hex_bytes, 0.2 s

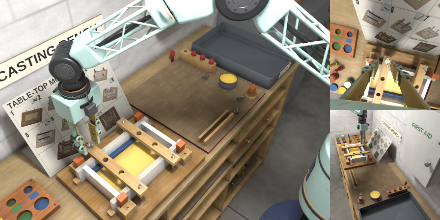R -265 849 713, -1 100 1, 58 0 81, 48. Camera 996, 0 70 72, 100 0 0

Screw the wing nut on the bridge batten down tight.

8568418538057F5846B9B
